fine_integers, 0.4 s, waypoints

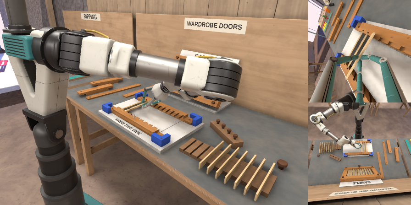R 469 -125 75, 19 72 -67, -17 -65 -74, 5, tips 0 -11 200, 7 4 200, -7 4 199. Base. Camera -351 -692 549, 77 47 -42, 53 -85 0
46938,-12453,7471,-22879,2964,-1323,533,0,-1052,20007,718,428,19979,-704,441,19941,0,0,0

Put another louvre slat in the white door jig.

46991,-12586,7060,-23067,2760,-1825,0,0,-438,19809,528,-24,19830,-641,-7,19836,28,52,3
